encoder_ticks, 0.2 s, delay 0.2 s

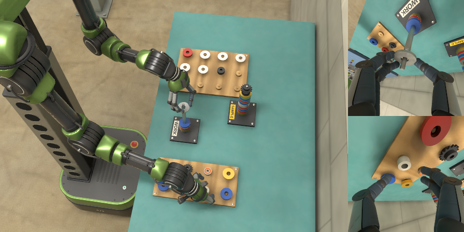R joints 14 11 78 2 -49 -138, 622 -290 63, 23 41 -88, -70 70 14, 62, tips 0 -40 146, 12 39 147, -12 39 147. L joints -30 0 114 -25 -83 -96, 502 -13 200, 24 -44 -87, 70 70 -16, 33, tips 0 25 144, 12 -30 147, -12 -21 146. Torso joints 764. Base. Camera 672 -815 1604, -13 47 -87, 99 16 -6
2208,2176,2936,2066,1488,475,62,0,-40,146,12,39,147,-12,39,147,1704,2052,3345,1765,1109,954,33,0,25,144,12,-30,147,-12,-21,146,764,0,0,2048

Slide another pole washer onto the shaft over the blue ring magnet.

2208,2176,2935,2066,1489,475,62,0,-40,146,12,39,147,-12,39,146,1704,2026,3230,1751,1235,1016,18,0,6,138,12,-5,139,-12,-8,141,764,0,0,2048
